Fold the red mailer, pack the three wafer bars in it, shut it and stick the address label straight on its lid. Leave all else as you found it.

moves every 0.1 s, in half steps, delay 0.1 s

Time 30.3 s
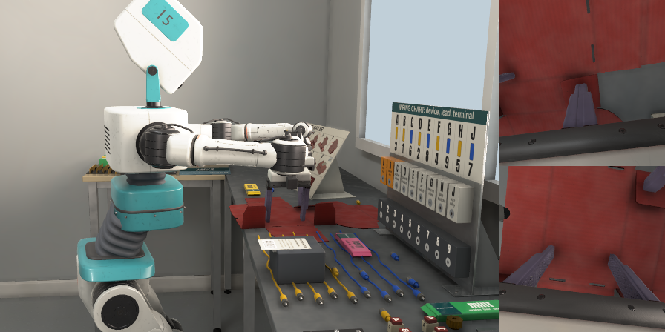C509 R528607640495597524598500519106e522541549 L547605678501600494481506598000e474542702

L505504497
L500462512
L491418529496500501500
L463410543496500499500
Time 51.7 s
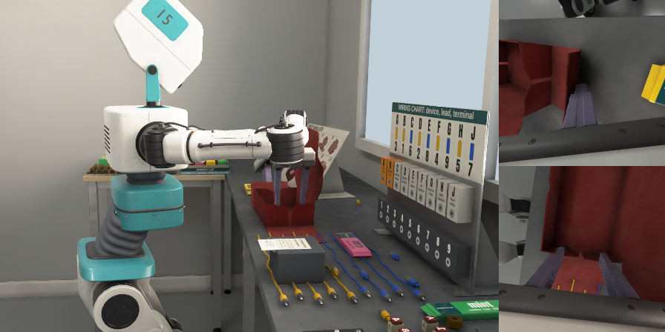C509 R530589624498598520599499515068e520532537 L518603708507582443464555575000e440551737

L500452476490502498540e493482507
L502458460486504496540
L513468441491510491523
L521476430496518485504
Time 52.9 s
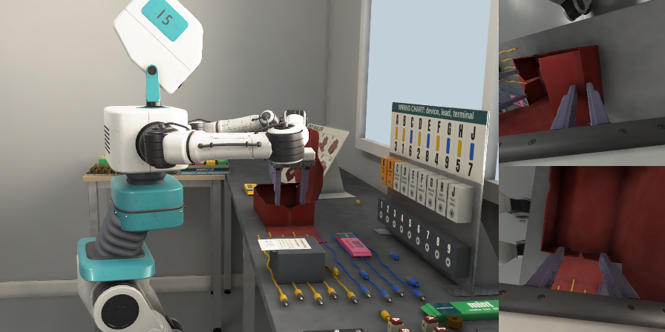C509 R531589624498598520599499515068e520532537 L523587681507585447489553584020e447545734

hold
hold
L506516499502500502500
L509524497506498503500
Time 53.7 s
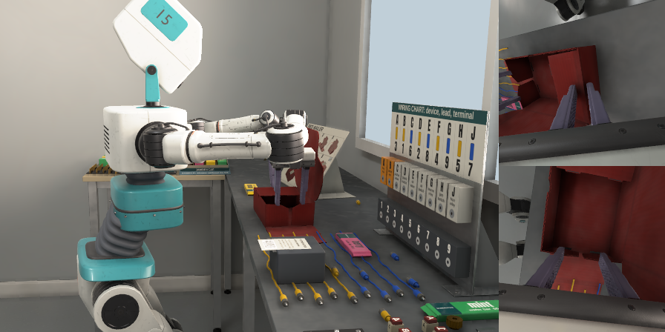C509 R531589624498598521599498515068e520532537 L523590681507589455488545588020e448545733

L507540493534500505500
L505548491539500508513
L506552489542500506500
L507542497540500504500
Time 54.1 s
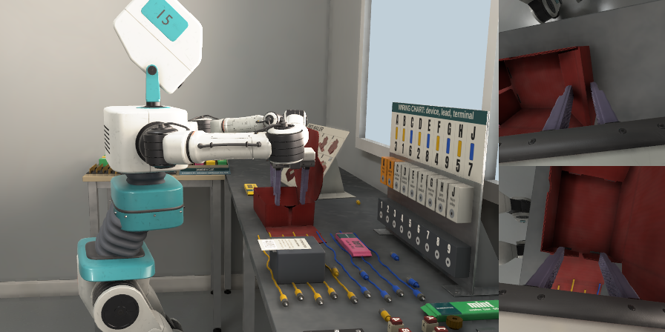C509 R530589624498598521599499515068e520532537 L523596679503598479487521597035e455541728

L505548497534500505500
L505552497526500504490
L504540499514500502500
L504524499502500502490
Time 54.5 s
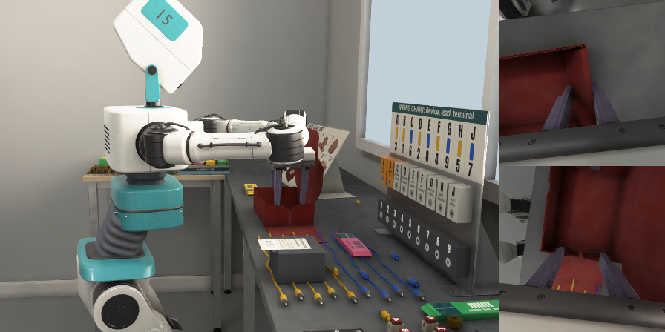C509 R531589624498598520599499515068e520532537 L524603679500600503486497599035e462539720

L505518497500500502490
L504518503502500500490
L503518507502500500490
L502518510
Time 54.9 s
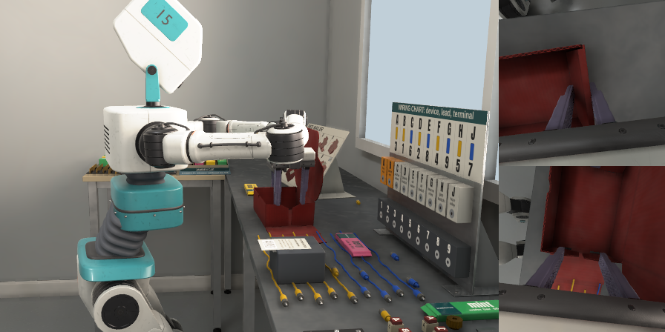C509 R530589624498598521599498515068e520532537 L523603680501600501486499599028e462540721

L502516512504500503490
R503540496495500505500 L502516514506500503490
L502514514506500503490
L502512512506500503490
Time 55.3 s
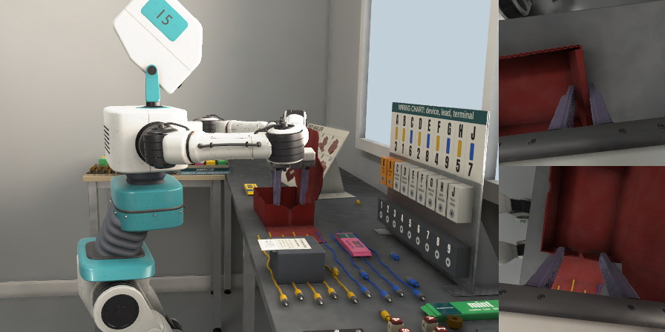C509 R530589624498598520599499515068e520532537 L523603680501600500486500599024e461540722

L502512512508500503490
L502510510508500503490
L502510510508500503490
L503510509508500503490
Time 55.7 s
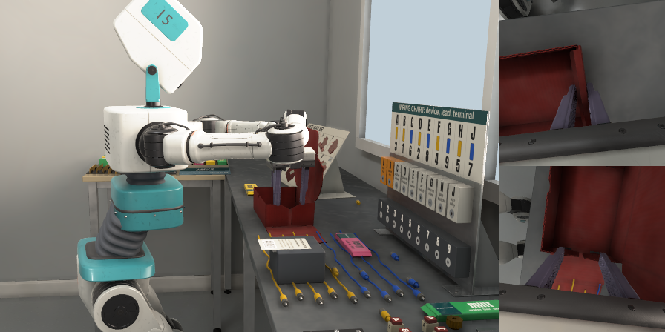C509 R530589624498598520599499515068e520532537 L523603680501600499486501599020e461540722

L503510509508500501490
L503512509506500501491
L503518507506500503492
L503526505506500503492
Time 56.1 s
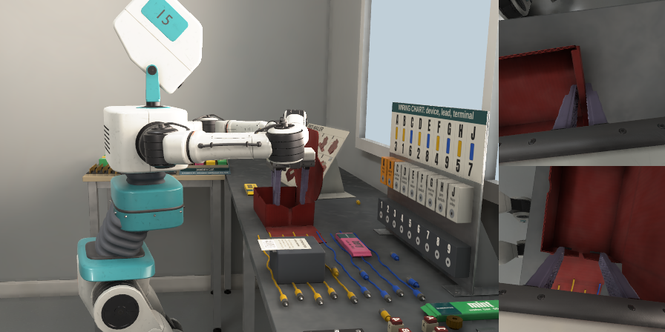C509 R530589624498598520599499515068e520532537 L523603681501600500486500599015e461540722

L501532504506500503493
L501540504506500503493
L501548504
L502552500504500503494
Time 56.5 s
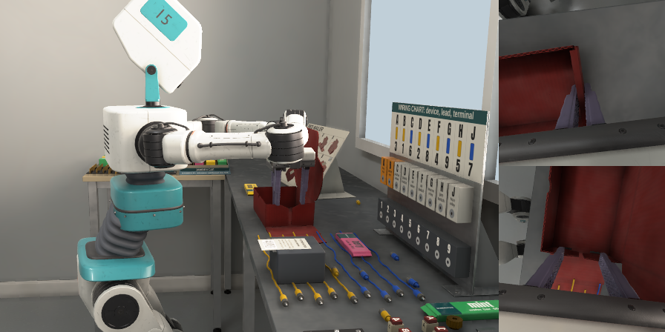C509 R530589624498598520599499515068e520532538 L523604682501600501486499599011e461540722

L502540498504500503495
L502524498504500503490
L502510498
L502500498
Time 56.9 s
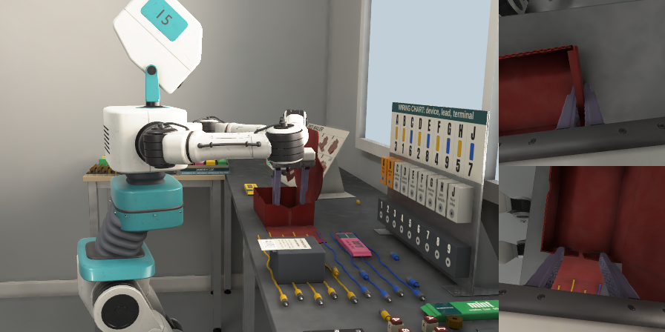C509 R530589624498598520599499515068e520532537 L523607682501600501486499599009e461542722

L503496496
hold
hold
hold
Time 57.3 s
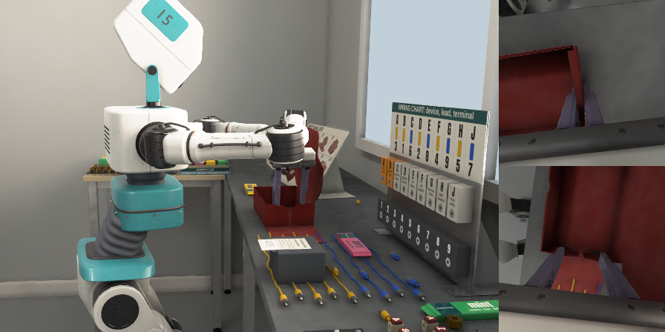C509 R530589624498598520599499515068e520532537 L523606682500600502486498599009e461541722

R500512500
R496488501497498504477
R494468497498488502500
R494460485498476500462
R497476465496458497500
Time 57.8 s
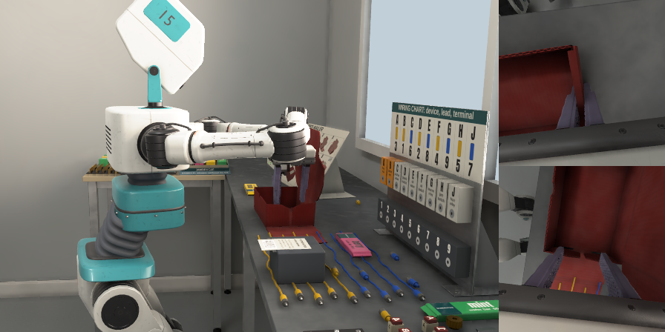C509 R530586624496598518598500519070e520531538 L524607681500600501486499599009e461541722

R502496450495442495466
R501504443493436493500e490498470
R501504443493434493489e490496470 Le502494500
R503504444493434495500
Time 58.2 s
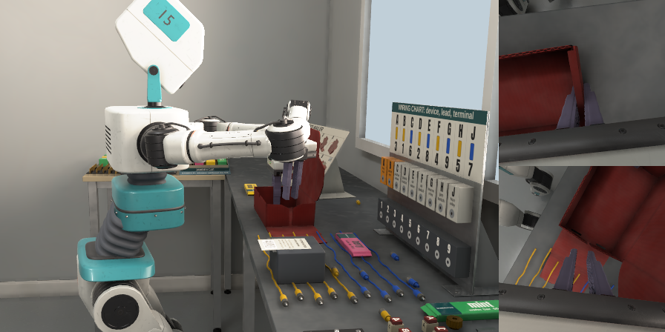C509 R530583614494599513584498555020e519529533 L524607681500600502486498599009e461541722

R505506442493436495492
R508516436493436495500
R511526431493434495500
R516544424493436493500
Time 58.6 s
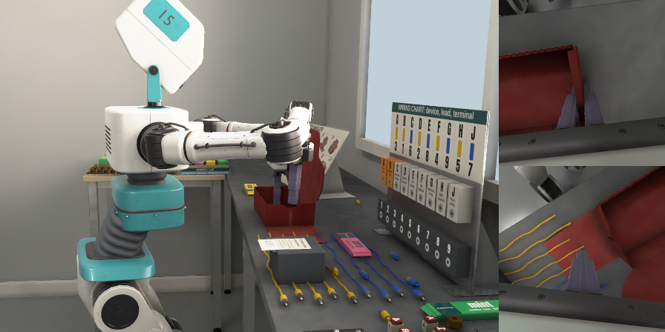C509 R531584601494600505548499588000e516531526 L524607681500600502486498599009e461540722

R523560415493438493500
R526570411493440495500
R523566417495444495500
R514540450496464497500
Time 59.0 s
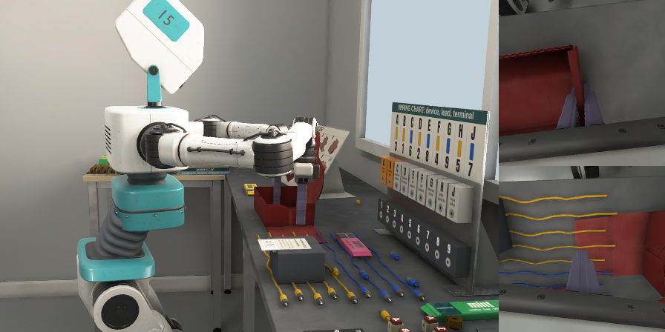C509 R536596583498600498502502600000e510536514 L524607681500600502486498599009e461540722

R505512483
hold
hold
R501516504
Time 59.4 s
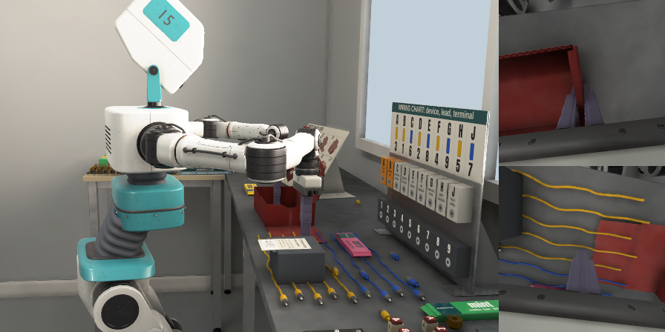C509 R537601576500600497486503599000e507538510 L524607681500600502486498599009e461540722

R501532506
R501538506e503506505
R499534506
R498520512
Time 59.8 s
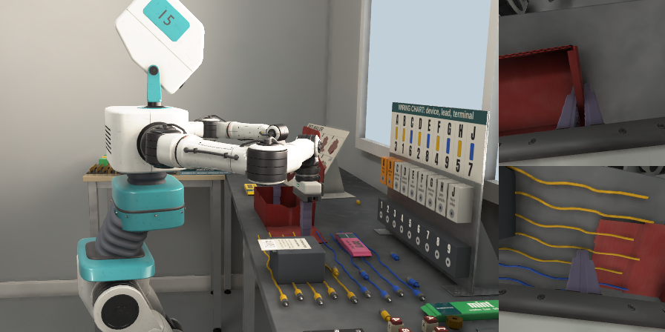C509 R538607577500600496487504599000e508539511 L524607681500600502486498599009e461540722

R498508516
R497508522500498500500
R496506526502498500500
R495502519
